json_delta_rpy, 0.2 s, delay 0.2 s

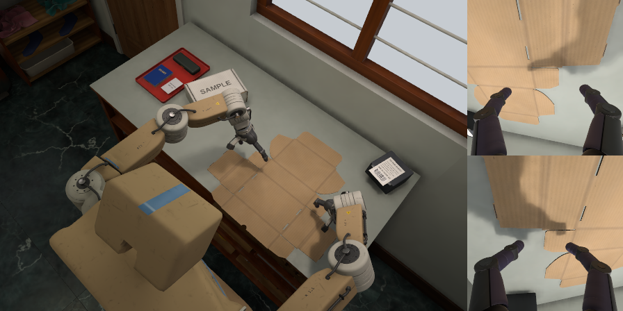R 570 -194 49, 21 20 -96, -3 98 20, 70, tips 0 -44 146, 0 43 146. L 576 163 85, 19 -21 -96, 6 98 -20, 115, tips 0 66 146, 0 -65 147. Base. Camera -29 -242 1227, 40 33 -85, 67 -74 2

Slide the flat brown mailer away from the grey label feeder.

{"right": {"position": {"x": -0.5, "y": -0.1, "z": 0.4}, "grip": 0.56}, "left": {"position": {"x": -0.6, "y": 0.0, "z": 0.2}, "grip": 0.92}}
